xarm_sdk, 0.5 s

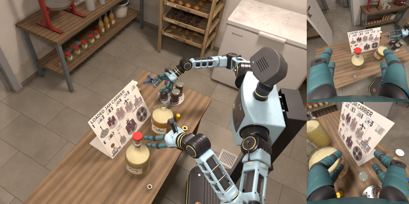R 529 -297 1015, 65 47 -60, 56 -83 -4, 73, tips 19 -44 131, 19 44 131, -19 45 131, -19 -44 131. L 471 241 1306, 63 -53 -57, -64 -77 0, 112, tips 19 66 131, 19 -66 131, -19 -66 131, -19 66 131. Base. Camera 445 841 2198, 7 -65 -76, -99 -15 4
right.set_servo_cartesian([529.2, -296.7, 1015.4, -176.6, -53.2, 31.3])
right.set_gripper_position(552)
right.move_thumb(19.0, -44.4, 130.8)
right.move_index(18.6, 44.4, 131.3)
right.move_middle(-18.6, 44.5, 131.0)
right.move_ring(-18.6, -44.1, 131.1)
left.set_servo_cartesian([470.9, 240.9, 1305.7, -179.7, -55.1, -40.3])
left.set_gripper_position(850)
left.move_thumb(18.6, 66.1, 131.0)
left.move_index(18.6, -66.1, 131.0)
left.move_middle(-18.6, -66.1, 131.0)
left.move_ring(-18.6, 66.1, 131.0)
base.move(0.0, 0.0, 0.0)

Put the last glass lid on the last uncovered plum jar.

right.set_servo_cartesian([523.6, -342.4, 1000.0, -179.9, -39.7, 27.3])
right.set_gripper_position(555)
right.move_thumb(18.9, -44.5, 130.9)
right.move_index(18.6, 45.0, 131.2)
right.move_middle(-18.6, 44.6, 131.0)
right.move_ring(-18.6, -44.3, 131.1)
left.set_servo_cartesian([470.8, 240.6, 1305.7, -179.7, -55.1, -40.3])
base.move(0.2, 0.1, 0.0)
